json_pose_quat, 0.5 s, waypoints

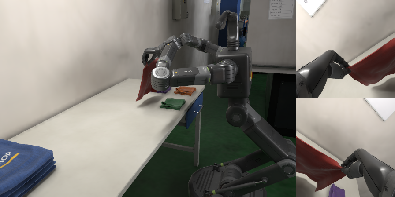R 534 -118 1104, 46 1 -89, 89 1 46, 0, tips 15 39 124, 22 51 126, 5 51 125, -13 47 121, -27 49 110. L 532 104 1105, 46 0 -89, -89 0 -46, 0, tips 18 -39 125, 22 -54 127, 7 -49 126, -13 -47 122, -28 -49 110. Base. Camera -118 1489 1405, 40 -85 -33, -91 -41 -3
{"right": {"position": [0.534, -0.118, 1.104], "rotation": [0.167, 0.683, 0.691, 0.169], "gripper": 0.000, "thumb": [0.015, 0.039, 0.124], "index": [0.022, 0.051, 0.126], "middle": [0.005, 0.051, 0.125], "ring": [-0.013, 0.047, 0.121], "little": [-0.027, 0.049, 0.110]}, "left": {"position": [0.532, 0.104, 1.105], "rotation": [0.164, -0.689, 0.686, -0.168], "gripper": 0.000, "thumb": [0.018, -0.039, 0.125], "index": [0.022, -0.054, 0.127], "middle": [0.007, -0.049, 0.126], "ring": [-0.013, -0.047, 0.122], "little": [-0.028, -0.049, 0.110]}, "base": [0.000, 0.000, 0.000]}

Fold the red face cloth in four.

{"right": {"position": [0.536, -0.118, 1.102], "thumb": [0.021, 0.079, 0.101], "index": [0.018, 0.027, 0.113], "middle": [0.005, 0.040, 0.119]}, "left": {"position": [0.534, 0.105, 1.103], "rotation": [0.164, -0.689, 0.686, -0.167], "thumb": [0.021, -0.082, 0.100], "index": [0.018, -0.026, 0.113], "middle": [0.005, -0.038, 0.119], "little": [-0.028, -0.050, 0.110]}}
